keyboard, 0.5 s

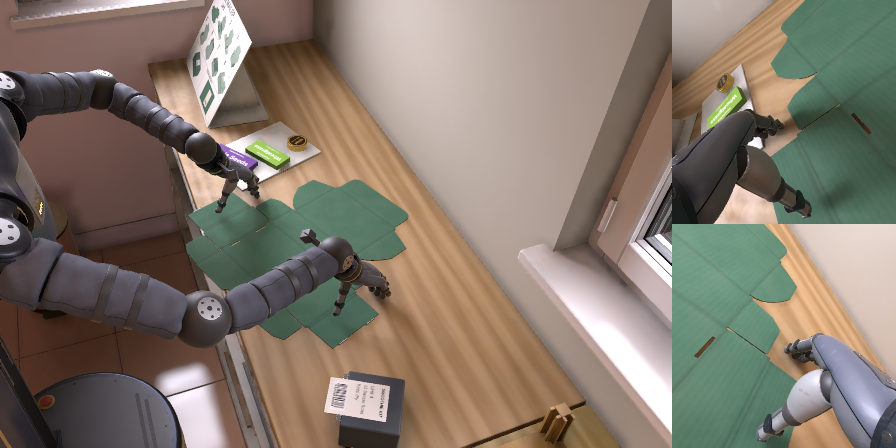R 86 1105 927, -6 99 -11, 73 12 67, 96, tips 15 -12 123, 21 106 124, 4 106 125, -13 107 122, -28 104 102. L -216 1105 1251, -10 99 -5, -73 -11 -68, 96, tips 15 12 123, 21 -106 124, 3 -106 125, -12 -107 122, -28 -104 102. Base. Camera 1945, 3 69 73, 100 -4 0

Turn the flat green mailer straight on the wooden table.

R> a32 r7 s27 e2 L> a21 r7 s16 e2 middle 1 -1 1
